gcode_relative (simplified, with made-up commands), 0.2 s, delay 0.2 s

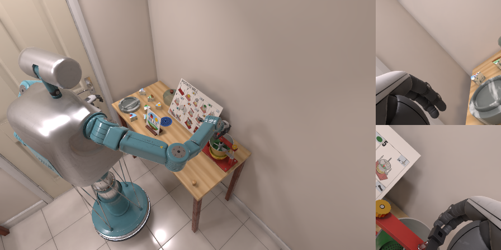R 506 -560 253, 1 2 -100, 95 -30 1, 72, tips 15 3 125, 24 90 125, 6 91 125. L 361 329 160, 48 7 -88, -87 -13 -48, 41, tips 15 -19 125, 24 -75 125, 7 -75 126. Base. Camera -248 -805 1211, 56 35 -75, 53 -85 0

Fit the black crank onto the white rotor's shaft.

T1 G91 G1 X-0.6 Y0.5 Z-4.1 A-0.3 B0.4 C0.0 S58.0
T2 G91 G1 X0.0 Y0.0 Z0.0 A0.0 B0.0 C0.0 S40.9
